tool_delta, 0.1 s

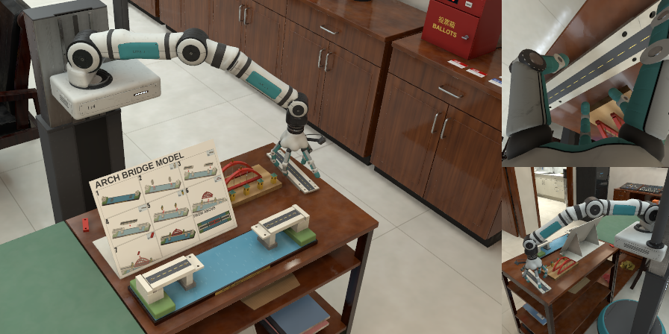R 213 1271 1795, 0 100 -1, -87 -1 -49, 88, tips 0 -52 146, 113 -37 129, 30 42 146, -31 42 146, -112 -36 130. Base. Camera 1310, 3 58 81, 100 -5 0

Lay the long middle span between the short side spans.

R500500516501499500501t500500500i500500500m500500500r499500500l498499498 B500500500
